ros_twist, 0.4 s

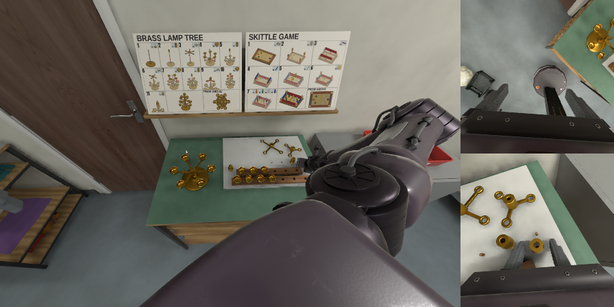R 258 -703 36, 37 -49 -79, -80 -60 0, 46. L 416 231 503, 0 0 -100, 0 -100 0, 110. Base. Head -39 50. Camera 114 -50 752, 50 -40 -77, -62 -78 0

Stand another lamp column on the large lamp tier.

right_twist: {linear: {x: 0.001, y: 0.001, z: -0.001}, angular: {x: -0.01, y: -0.01, z: 0.00}}
right_gripper: {position: 0.006}
left_twist: {linear: {x: 0.000, y: 0.000, z: 0.000}, angular: {x: 0.00, y: 0.00, z: 0.00}}
left_gripper: {position: 0.110}
cmd_vel: {linear: {x: 0.000, y: 0.000}, angular: {z: 0.000}}
head: {pan: 0.00, tilt: 0.00}
